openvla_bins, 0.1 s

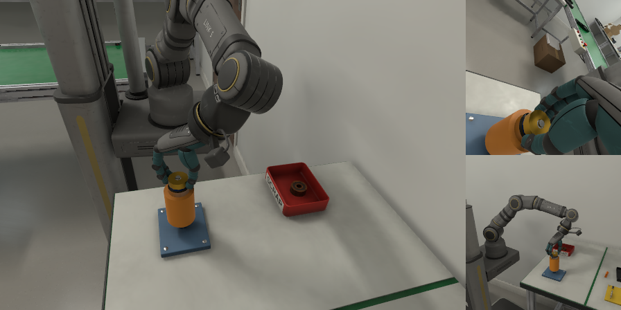R -92 41 484, -5 79 61, -94 -25 25, 29, tips 13 18 105, 18 60 106, 3 60 105. Camera 467, 4 -79 -61

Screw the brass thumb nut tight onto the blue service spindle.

128 128 128 130 99 106 101 128 128 128 128 130 128 128 128 128
